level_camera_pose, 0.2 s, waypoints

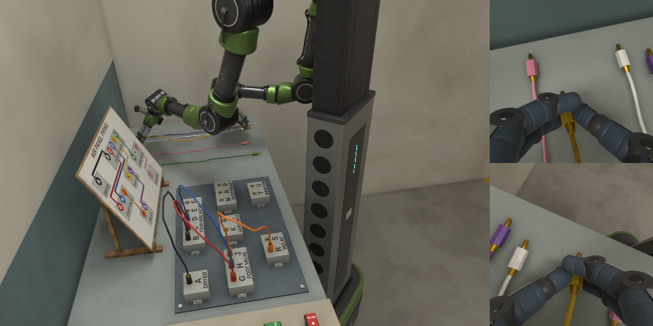R -48 763 1509, 56 83 10, 53 -26 -81, 0, tips 0 -9 144, 12 0 143, -12 15 147. L -487 752 1411, -57 82 -1, 13 10 99, 0, tips 0 9 144, 12 0 143, -12 -15 147. Base. Camera 822, -3 54 84, 100 6 0
R488691627556583510553474419000t500500500i500500500m500500500 L378688603443582499513510599000t500500500i500500500m500500500 B500500500

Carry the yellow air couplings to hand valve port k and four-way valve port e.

R489688625539592507559481422000t500507497i500499499m500485494 L388684595457590504504498600000t500489495i500503499m500517492
